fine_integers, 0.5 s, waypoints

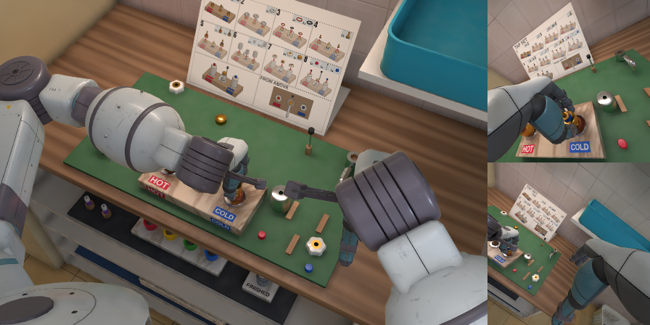R 627 -79 364, 0 0 -100, 90 44 0, 119, tips 21 -14 152, 30 130 154, 6 130 155. L 632 236 96, 0 0 -100, -78 -63 0, 26, tips 21 -33 153, 34 -79 155, 8 -81 155. Base. Camera 237 -276 1043, 38 46 -80, 76 -65 -1
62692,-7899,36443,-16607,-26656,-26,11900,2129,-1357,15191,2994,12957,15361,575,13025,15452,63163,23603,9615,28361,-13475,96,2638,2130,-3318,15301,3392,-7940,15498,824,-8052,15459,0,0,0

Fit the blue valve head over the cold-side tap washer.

62724,-7937,36411,-16605,-26654,-27,11900,2124,-1353,15192,2996,12954,15362,572,13022,15453,63152,23359,8602,28363,-13479,87,1128,2331,-5427,14696,3207,-6751,15160,799,-7081,15119,-7,6,1
